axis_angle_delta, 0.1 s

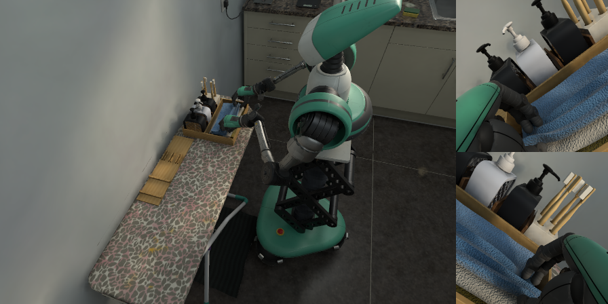R 452 -288 808, 33 6 -94, 94 5 33, 18, tips 15 29 125, 24 63 125, 7 63 125, -10 40 65, -21 39 57. L 455 -86 810, 35 -6 -94, -93 7 -35, 18, tips 15 -29 125, 24 -62 126, 6 -62 125, -10 -41 65, -21 -40 57. Base. Camera 77 931 1903, 23 -61 -76, -95 -30 -5

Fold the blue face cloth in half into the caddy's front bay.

right position: -0.2 0.0 0.1; gripper: 2.3; thumb: 0.0 -0.1 0.0; index: 0.0 0.2 0.0; middle: 0.0 0.1 0.0; ring: 0.0 0.0 0.1; little: 0.0 0.0 0.1
left position: -0.2 0.0 0.1; gripper: 2.1; thumb: 0.1 0.0 0.0; index: 0.0 -0.3 0.0; middle: 0.0 -0.3 0.0; ring: 0.0 0.0 0.0; little: 0.0 0.0 0.2
base: 0.0 0.0 0.0
